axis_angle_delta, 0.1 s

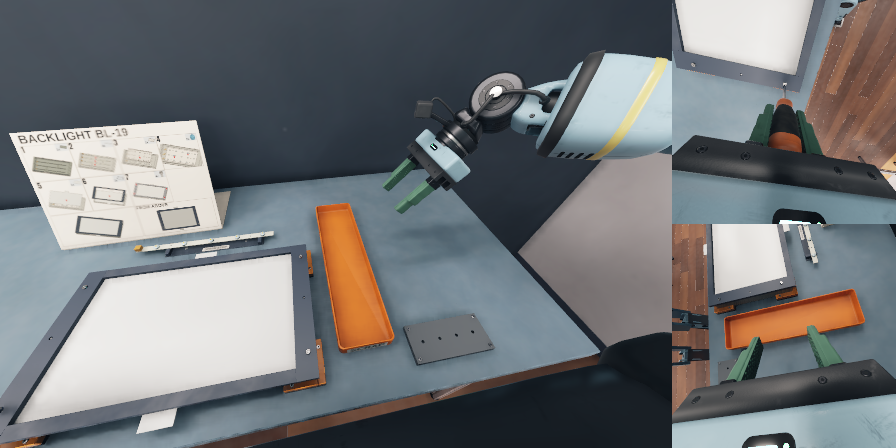R 516 -195 215, 1 64 -77, 100 0 1, 62. L 315 484 200, 1 0 -100, -100 3 -1, 29. Base. Head -10 45. Camera 183 -14 489, 70 -13 -70, -18 -98 0

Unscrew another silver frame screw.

right position: 0.0 0.0 0.0
left position: 0.2 -0.1 0.0; rotation: 0.00 0.00 -1.00 29.8; gripper: 0.0
base: 0.0 0.0 0.0
